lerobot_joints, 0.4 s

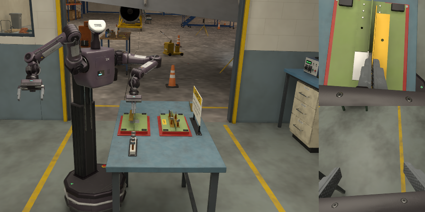R joints 148 20 79 123 70 -13 -27, 227 -673 315, 59 -54 -60, -67 -74 1, 110. L joints 87 32 -99 117 -57 -20 -64, 435 -20 103, 28 -36 -89, -79 -61 0, 2. Torso joints 775. Base. Camera 1781 -1650 853, -54 78 -31, 82 58 3
{"right_j1.pos": 148.2, "right_j2.pos": 20.0, "right_j3.pos": 78.8, "right_j4.pos": 122.7, "right_j5.pos": 69.7, "right_j6.pos": -12.9, "right_j7.pos": -26.7, "right_grip.pos": 100, "left_j1.pos": 87.5, "left_j2.pos": 32.3, "left_j3.pos": -99.2, "left_j4.pos": 116.7, "left_j5.pos": -56.9, "left_j6.pos": -20.2, "left_j7.pos": -63.9, "left_grip.pos": 1, "t1.pos": 775.1, "forward.pos": 0.0, "left.pos": 0.0, "turn_left.pos": 0.0}

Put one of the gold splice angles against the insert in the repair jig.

{"right_j1.pos": 148.2, "right_j2.pos": 19.9, "right_j3.pos": 78.8, "right_j4.pos": 122.8, "right_j5.pos": 69.7, "right_j6.pos": -12.9, "right_j7.pos": -26.7, "right_grip.pos": 100, "left_j1.pos": 85.8, "left_j2.pos": 30.9, "left_j3.pos": -100.2, "left_j4.pos": 116.7, "left_j5.pos": -55.8, "left_j6.pos": -22.6, "left_j7.pos": -63.5, "left_grip.pos": 0, "t1.pos": 775.2, "forward.pos": 0.0, "left.pos": -0.1, "turn_left.pos": 0.0}
